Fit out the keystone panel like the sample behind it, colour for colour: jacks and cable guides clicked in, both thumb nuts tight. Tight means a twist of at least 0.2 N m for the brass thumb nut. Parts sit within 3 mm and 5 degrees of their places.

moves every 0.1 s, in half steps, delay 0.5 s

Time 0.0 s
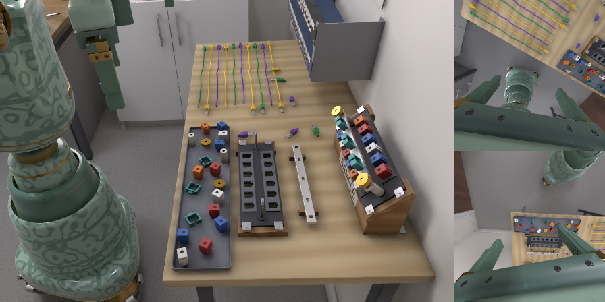C542 R461567364501600500474500597110e390508349 L463579484499600500526500403110e421525543

hold
R498500500
R497506493502496500500
R494514485506488499500
R489526478510480500500 L498498500
R488540474512472500500
R490552476514464498500
R493566483519454497500
R497578495521444497500e508596449
R506584513519434495500e524606453
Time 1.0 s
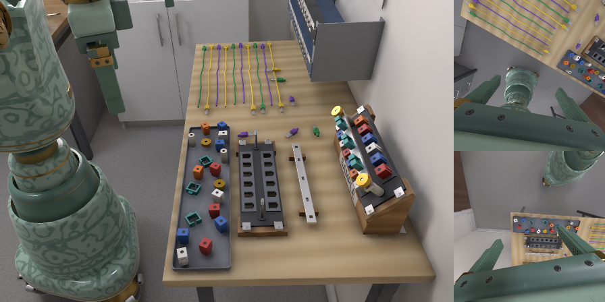C542 R460568363501600502470498595110e389510347 L463579485499600500526500403110e421525543

R515586533518422491500e540610464
R524584554516414488500e556608477
R533576572512406486500e574594492
R539562583509400481500e587584504
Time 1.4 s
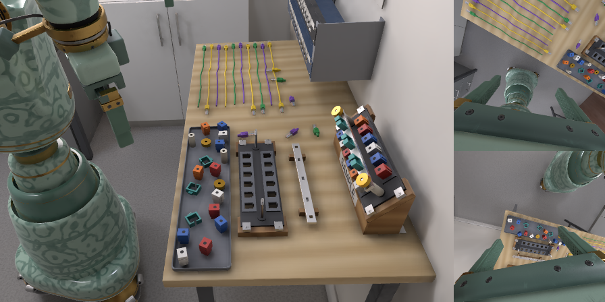C542 R458579358500599514446489583110e387524337 L463579484499600500526500403110e421525543

R541548589505400479500e592564519
R542530592499400478500e595546527
R541518587494404477500e596528535
R540504579489412478500e587506540
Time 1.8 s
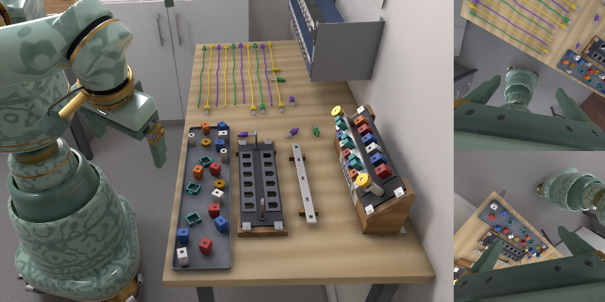C542 R461598364494596526409484539110e395547329 L463579484499600500526500403110e421525543

R536494566487420480500e576492542
R530490555487430482500e561488538
R524488542486444484500e547486534
R519488531490458488500e536484528
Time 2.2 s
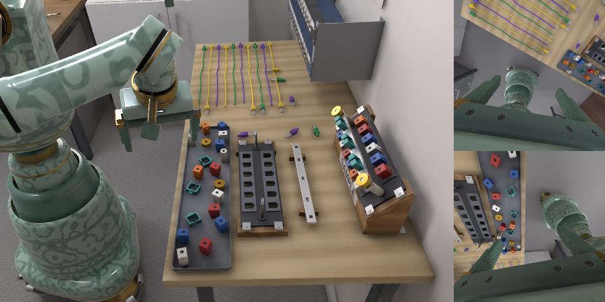C542 R471609382489597523406497466110e415562332 L463579484499600500526500403110e421525543

R513490520493472493500e522488518
R507494509497488495500e509494507
hold
hold
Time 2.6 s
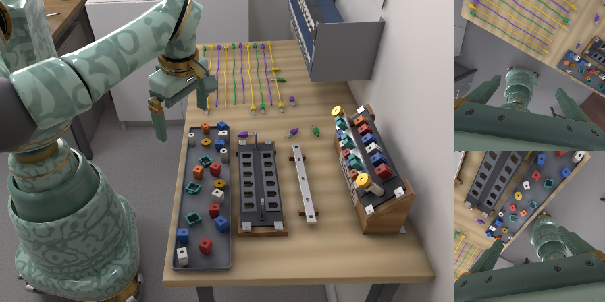C542 R479609397494599508443503418110e432562341 L463579485499600500526500403110e421525543

R498498500500500500500
hold
L498500500
Re500504500 L500506500e502506500
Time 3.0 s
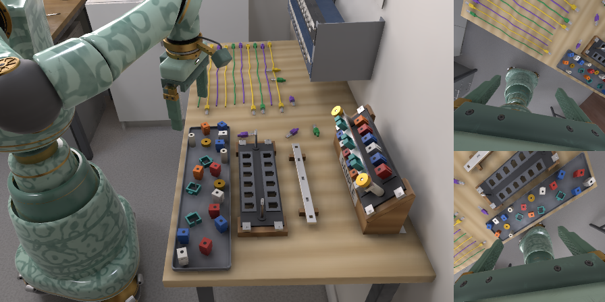C542 R482607402499600501463501407110e437559345 L463579485499600500526500403110e421525543

R498498500e502510498 L500516500e504512501
Re502516498 L500524500e506520503
R500498500e504520499 L500528500e507526505
R500496500e506522499 L500530500e507530505
Re508526499 L500534502e509534506
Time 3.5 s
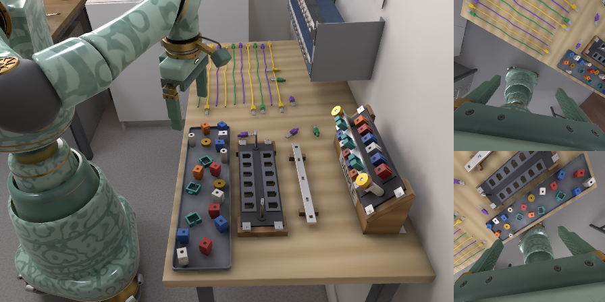C542 R482607402499600501463501407110e437559345 L463579484499600500526500403110e421525543

Re508528499 L500538502e511536508
Re508526501 L498538500e511536508
Re510526502 L498536500e511538506
Re510526502 L498536500e513538506
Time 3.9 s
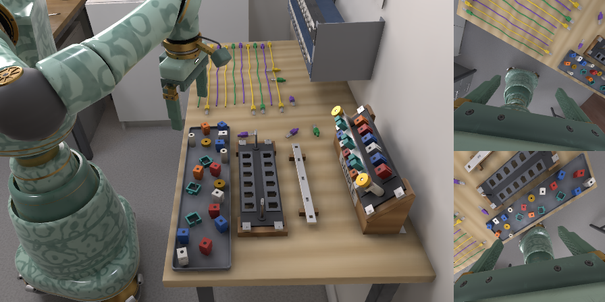C542 R482607402499600501463501407110e438562345 L463585484499600500525500403110e422529544

R502500500e508522501 L500530500e511532506
Re508518501 L498524500e507524505
R498500500 L496520499e508520501
L496512499
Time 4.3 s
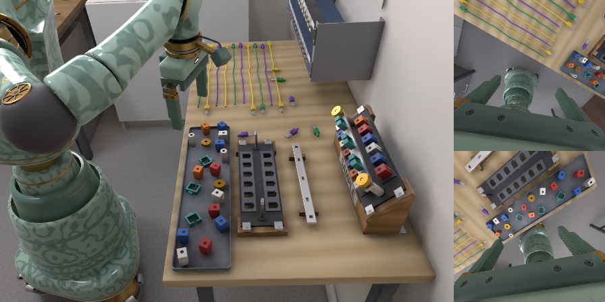C542 R482607402500600501463501407110e440568345 L463594485499600500526500403110e424537546

hold
hold
L498502500
hold
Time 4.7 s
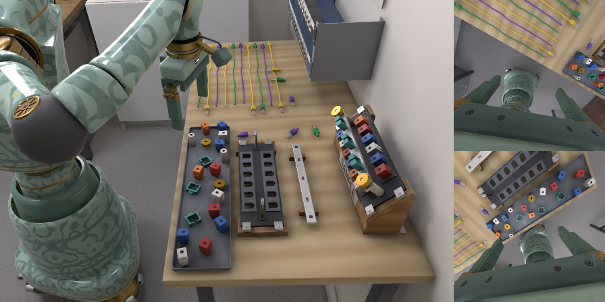C542 R482607402500600501463501407110e441573346 L463600485499600500526500403110e427544547

hold
R498500500500500500460 L497498506
R498506500500500500460 L494498513
R498524498500500498460 L491500533
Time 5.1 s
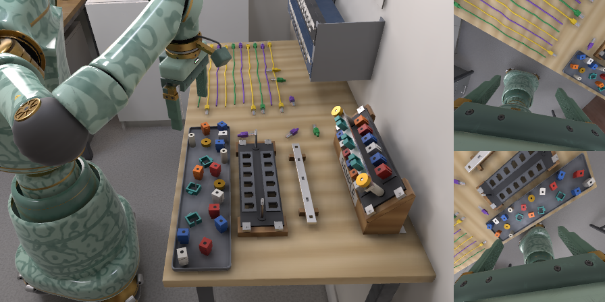C542 R482607402500600501463501407110e442574346 L463601484500600500526500403110e427545547

R499544496500500498461 L486500550
R499562496 L483500558
R499572494 L485500556
R499578494 L490500539
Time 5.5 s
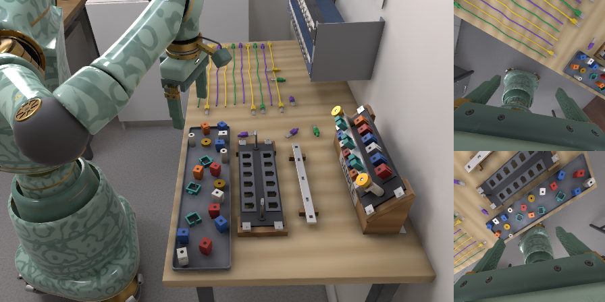C542 R482607402499600501463501407087e442574346 L463601485499600500525500403110e427545548

R501578494 L493498521
R499578494500500498500
R499572496 L498500502
R498550498
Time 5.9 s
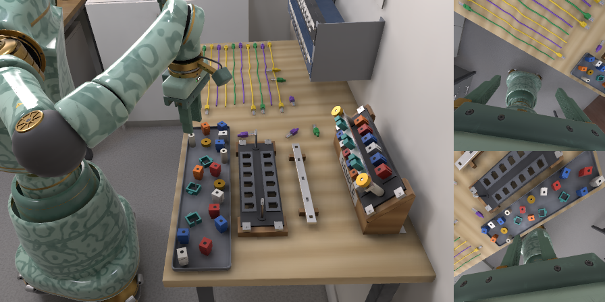C542 R482618401500600501463501407033e440577344 L460601496500600500526500403110e423545556

R498528500
R498512500
hold
hold
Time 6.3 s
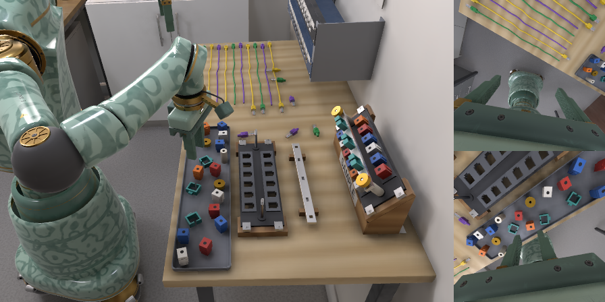C542 R482635400500600501463501407033e438583342 L459601500500600500525500403110e420546561

R500498502
hold
R500502500
R500506498498502500500
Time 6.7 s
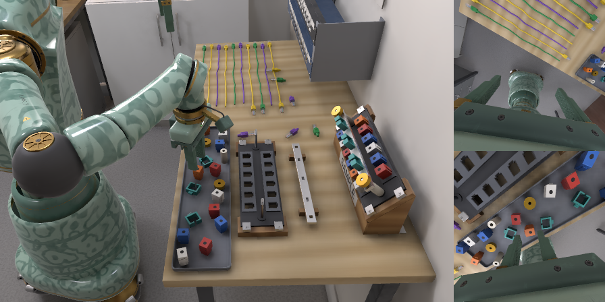C542 R482641400501600501463501407033e438585342 L459601500499600500526500403110e420546561

R498514498
R498522500500502502500
R498526500
R500526500500500500500
R500518500
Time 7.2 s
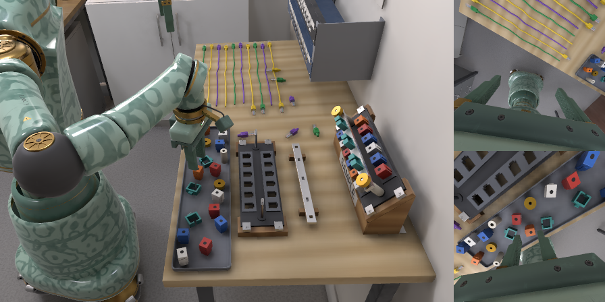C542 R482641400501600501463501407033e438585342 L459601500499600500526500403110e420546561

R498508500
R498502500
hold
R500500500
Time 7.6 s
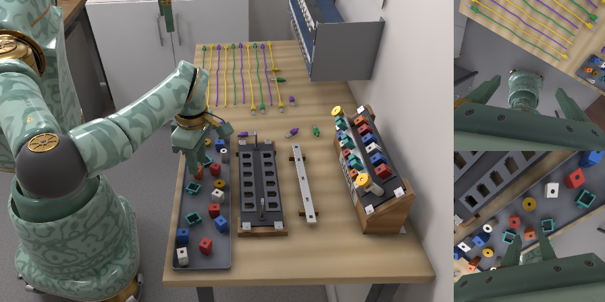C542 R482646400500600500462500408033e438587342 L459601500499600500526500403110e420546561

R500500500500500500468
hold
hold
hold
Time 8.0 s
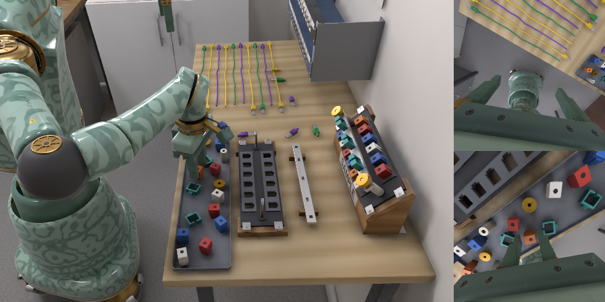C542 R482648400500600500462500407033e438587342 L459601500499600500526500403110e420546561

hold
hold
hold
hold
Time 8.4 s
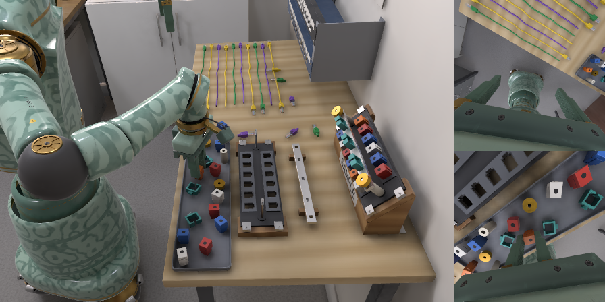C542 R482649400500600500462500407022e438587342 L459601500499600500526500403110e420546561

R498498500
hold
R498498500
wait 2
R500486500
R502470500500502500500
R510450504500510500500
R525442508500522500500
R562456518500552500500
R597480527498580500500
R616494535498596498500e576486569
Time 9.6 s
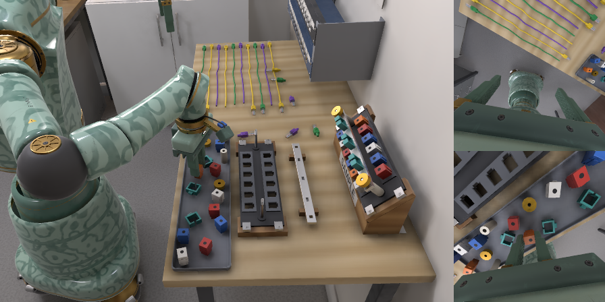C542 R482647400500600500462500408022e438587342 L459601500499600500526500403110e420546561

R622500535498602498500
R616498535499598496500
R601500530499586496500
R566508519499556496500
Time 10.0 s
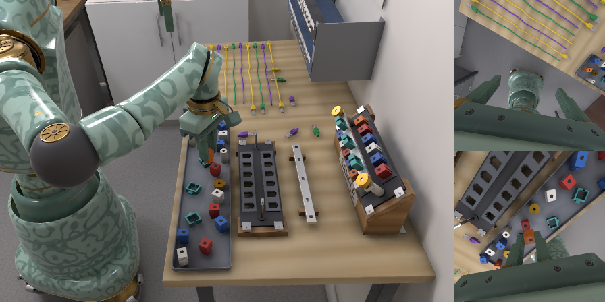C542 R491637402500600501438500422022e443585346 L459601500500600500526500403110e420546561

R533516509500528498500
R510516502500510498500
R502510500
hold
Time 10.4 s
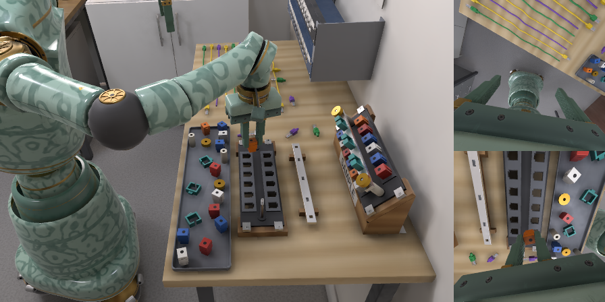C542 R516637410499600500402499482022e459582362 L459601500499600500526500403110e421546561

hold
R498500500
hold
R498500500
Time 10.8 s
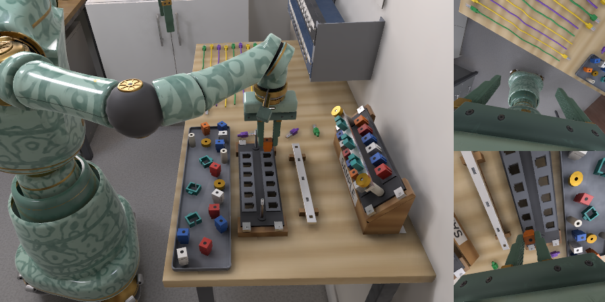C542 R523639412500600500400500502022e464583370 L459601500499600500525500403110e421546561

R498508500
R498516500
R498514500502500500500
R498508500
R500504500
R500506500
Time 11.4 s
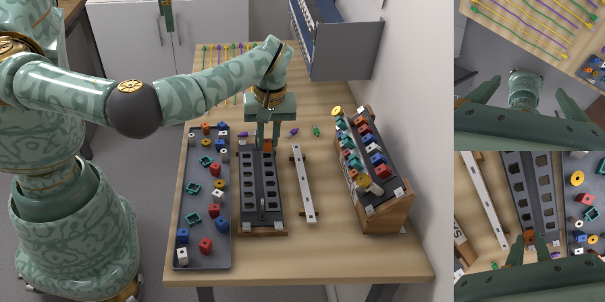C542 R523640412500600500400500502022e464583370 L459601500499600500526500403110e421546561

R498510500
R498514500
R498518500
R498522502
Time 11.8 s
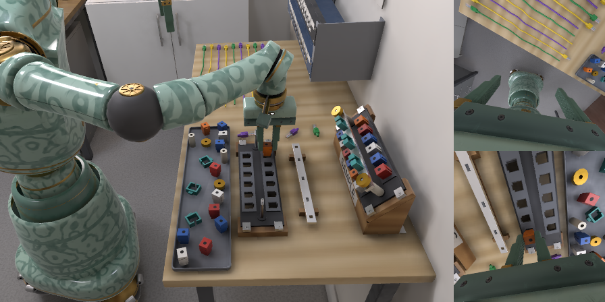C542 R523643412500600501400500502022e464585370 L459601500499600500526500403110e421546561

R498526500
R498524500
R498522500
hold
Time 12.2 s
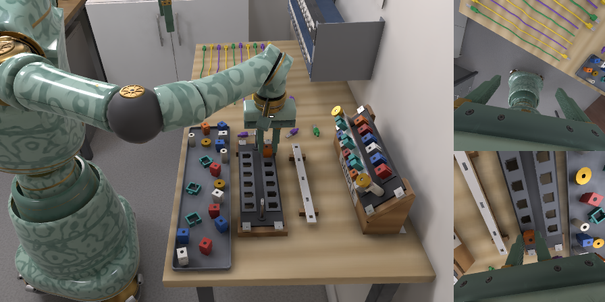C542 R523645412501600501400501502022e464585370 L459601500499600500526500403110e421546561

R498512500
R498500500
R498496502
R498494502
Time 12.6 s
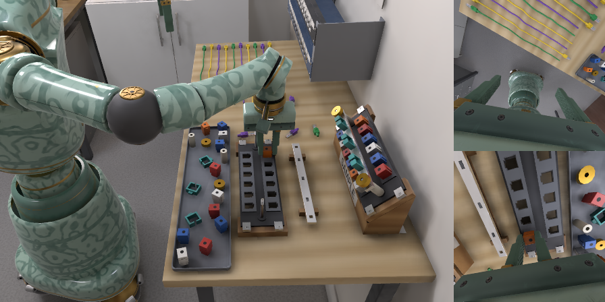C542 R523646412501600501400501502022e464586370 L459601500500600500526500403110e421546561

hold
hold
R498496502500500500510
R498498502500500500507
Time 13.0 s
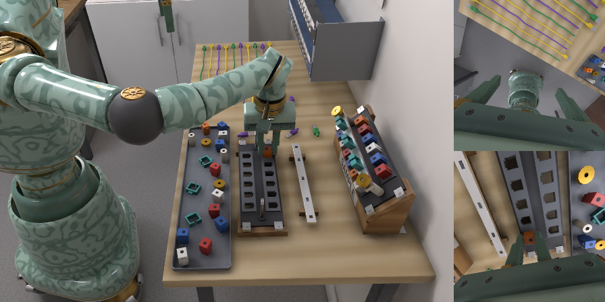C542 R523646412500600501400500502022e464586370 L459602500499600500526500403110e421546561

hold
R498496498
R500486498
R498474498
R492464489500494500500
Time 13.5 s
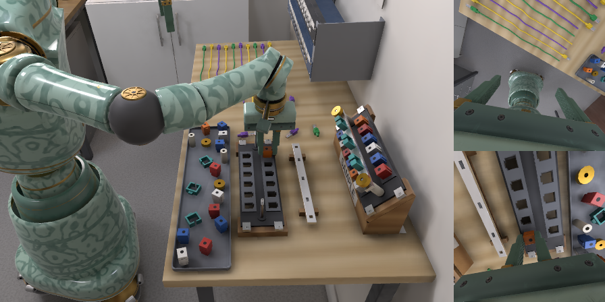C542 R523646412500600501400500502027e464586370 L459601500499600500526500403110e420546561

R482462471500486500500
R463474437500468500500
R446490406500452502504
R435498388500442502500
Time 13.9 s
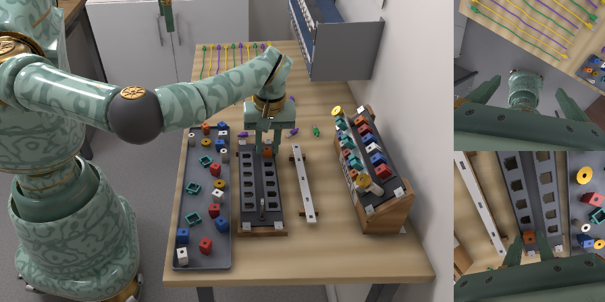C542 R523645412500600501400500502029e464586370 L459601500499600500526500403110e420546561

R433500384500440500500
R432502382500440500500
R432506382500438502500
R432512382500438502500
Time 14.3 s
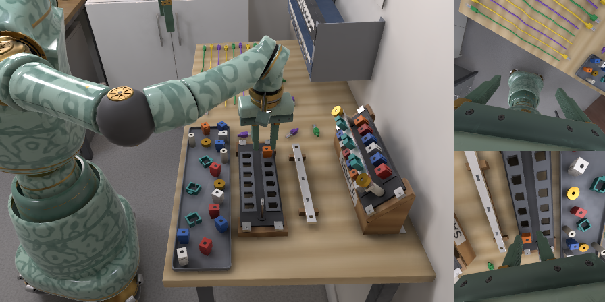C542 R519638405501600500401501490029e459583363 L459601500499600500526500403110e421546561

R433514384500440500500
R440514395500448500500
R451512415500456500500
R470510449500472502500
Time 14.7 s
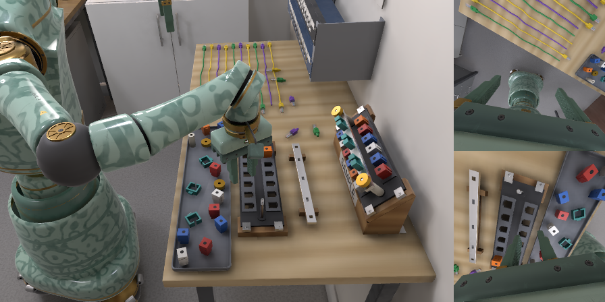C542 R505638381501600500414501449033e442585345 L459601500499600500526500403110e421546561

R489506480
R499502496500498500500
hold
R498498500
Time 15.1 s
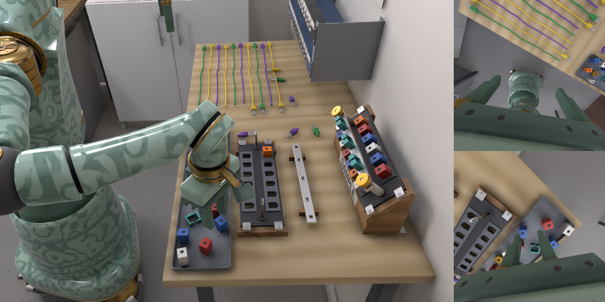C542 R492641356501600501443501418033e422585334 L459601500499600500526500403110e421546561

hold
hold
R500504500500502502500
R498510500
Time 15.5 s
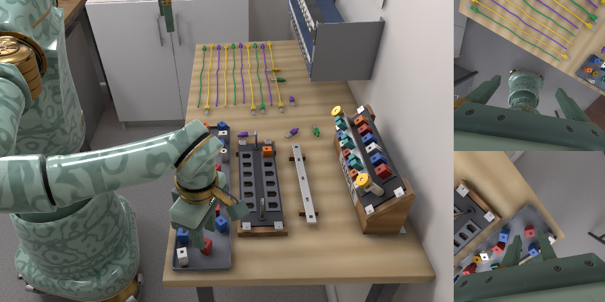C542 R488642349501600501454501411033e417584332 L459601500499600500526500403110e421546561

R498520500500502502500
R498528500
R500524500
R500514502
hold
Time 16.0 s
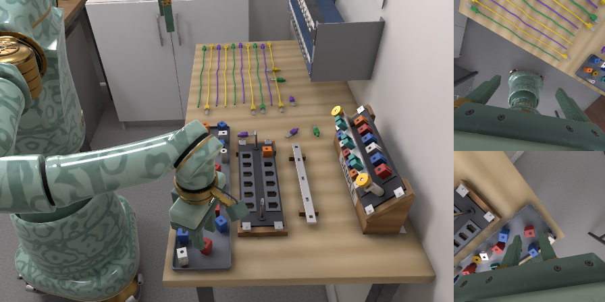C542 R488642349501600501454501411033e417584332 L459601500499600500526500403110e421546561

hold
hold
R500500500500500500467
hold
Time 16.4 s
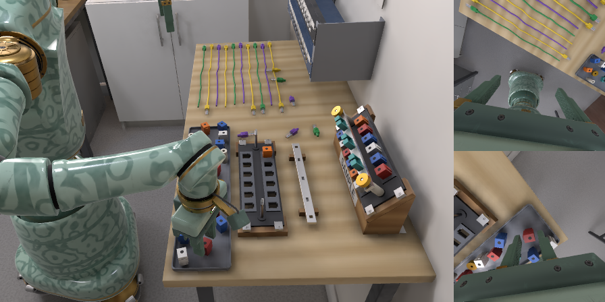C542 R488648349499600501453500412033e418585333 L459601500499600500526500403110e421546561

hold
R498500500
hold
hold
R500486500
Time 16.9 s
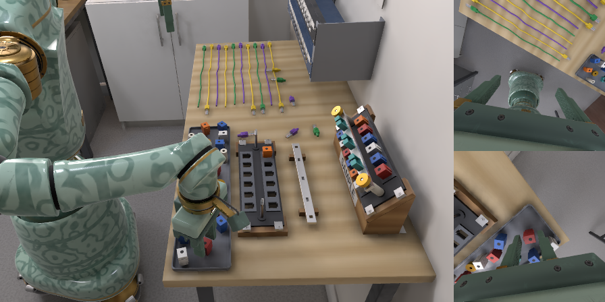C542 R488648349500600501453500412022e418585333 L459601500499600500526500403110e421546561

R503470507500504500500
R518452529500516500500
R536444556500532500500
R554458583498548500500
R565480601498558500500e587498540
R570494610498564500500
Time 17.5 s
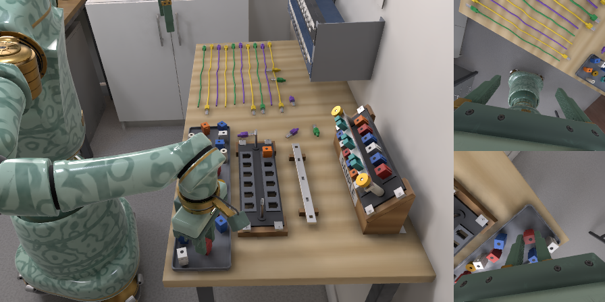C542 R488647349499600501453500412022e418585333 L459601500499600500526500403110e421546561

R572496611498566498500
R570502610500564498500
R570500610500564498500
R567500604500560498500
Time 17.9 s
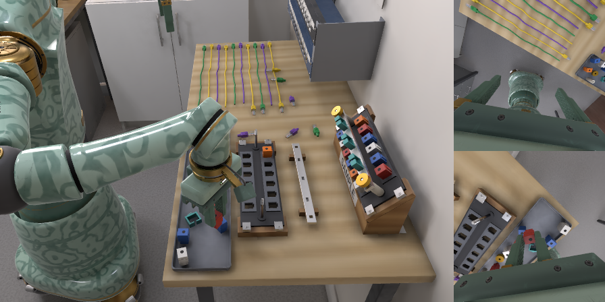C542 R495638360500600501435500424022e427585336 L459601500499600500526500403110e421546561

R558504592501554496500e563488577
R537512561501536496500
R518520527500518498500
R505522507
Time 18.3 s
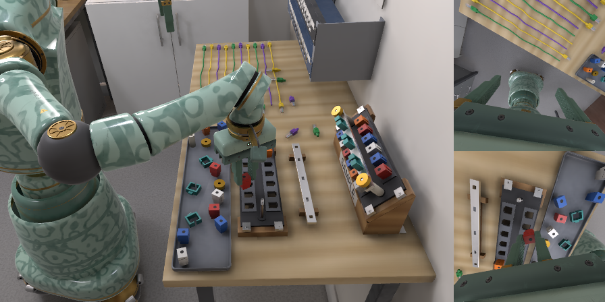C542 R510637384499600500407499462022e447584349 L459601500499600500526501403110e421546561

R500516500
R498508500
hold
hold
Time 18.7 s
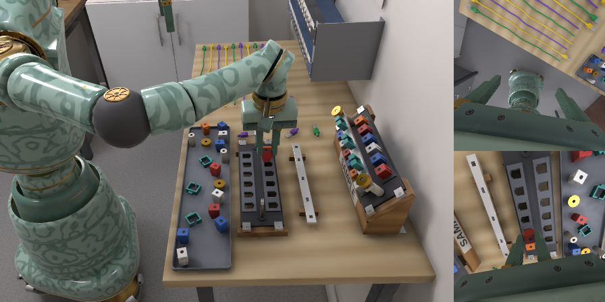C542 R522638403500600500400500499022e460583365 L459602500499600500526500403110e421546561

hold
hold
R500502500
R500506500
